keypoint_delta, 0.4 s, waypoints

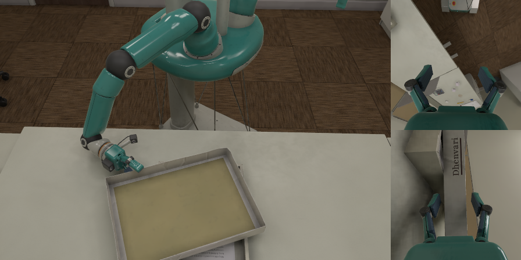R -171 851 551, 79 0 -61, 0 -100 0, 68. L 455 467 926, 0 100 0, 56 0 83, 96. Camera 920, 0 75 66, 100 0 0

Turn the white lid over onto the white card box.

R500501500500468500499528501 L500500500
